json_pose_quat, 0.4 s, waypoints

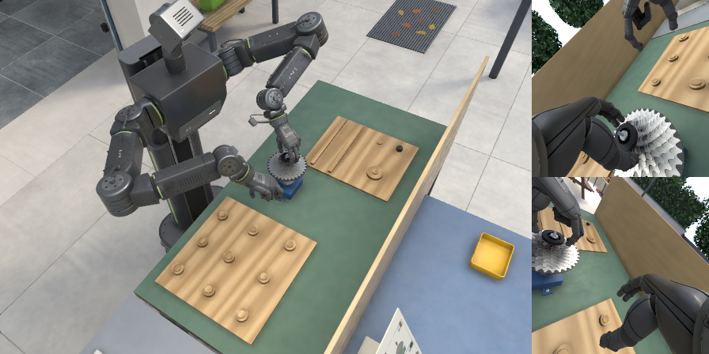R 513 -91 212, 0 0 -100, 76 65 0, 60, tips 12 3 105, 20 76 105, 5 76 105, -8 34 55, -18 33 50. L 439 97 175, 2 0 -100, -98 18 -2, 48, tips 12 -9 104, 20 -69 105, 5 -69 105, -8 -33 55, -18 -33 50. Base. Camera 1067 -626 1259, -45 44 -78, 74 67 -4
{"right": {"position": [0.513, -0.091, 0.212], "rotation": [0.002, -0.419, -0.908, 0.001], "gripper": 0.060, "thumb": [0.012, 0.003, 0.105], "index": [0.020, 0.076, 0.105], "middle": [0.005, 0.076, 0.105], "ring": [-0.008, 0.034, 0.055], "little": [-0.018, 0.033, 0.050]}, "left": {"position": [0.439, 0.097, 0.175], "rotation": [0.008, -0.640, 0.768, -0.007], "gripper": 0.048, "thumb": [0.012, -0.009, 0.104], "index": [0.020, -0.069, 0.105], "middle": [0.005, -0.069, 0.105], "ring": [-0.008, -0.033, 0.055], "little": [-0.018, -0.033, 0.050]}, "base": [0.000, 0.000, 0.000]}

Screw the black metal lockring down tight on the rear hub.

{"right": {"rotation": [0.003, -0.412, -0.911, 0.000], "gripper": 0.059, "thumb": [0.013, 0.004, 0.105], "little": [-0.018, 0.033, 0.049]}, "left": {"position": [0.438, 0.096, 0.175], "rotation": [0.008, -0.640, 0.768, -0.006], "gripper": 0.037, "thumb": [0.012, -0.015, 0.104], "index": [0.020, -0.064, 0.105], "middle": [0.005, -0.064, 0.105], "little": [-0.017, -0.033, 0.049]}}
